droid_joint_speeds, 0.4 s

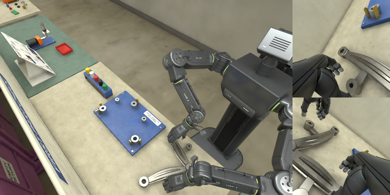R joints 111 19 -128 120 55 -68 123, 474 -54 66, 0 0 -100, 98 -18 0, 56, tips 13 5 105, 18 73 106, 3 74 105, -10 74 102, -23 75 92. L joints 71 34 -75 83 61 -57 21, 630 107 67, 0 0 -100, -88 48 0, 52, tips 13 -7 105, 18 -72 105, 3 -72 105, -10 -72 102, -23 -74 92. Torso joints 713. Base. Camera 861 238 991, -34 -54 -77, -84 55 -1

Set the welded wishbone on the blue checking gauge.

[-0.21, -0.05, -0.07, -0.10, -0.20, 0.00, 0.11, 0.30, 0.000, 0.000, 0.000, 0.000, 0.000, 0.000, 0.000, 0.000, 0.000, 0.000, 0.000, 0.000, 0.000, 0.000, 0.000, -0.14, -0.04, -0.03, -0.09, -0.10, 0.16, -0.01, 0.35, 0.000, 0.000, 0.000, 0.000, 0.000, 0.000, 0.000, 0.000, 0.000, 0.000, 0.000, 0.000, 0.000, 0.000, 0.000, 0.000, 0.000, 0.000, 0.000]
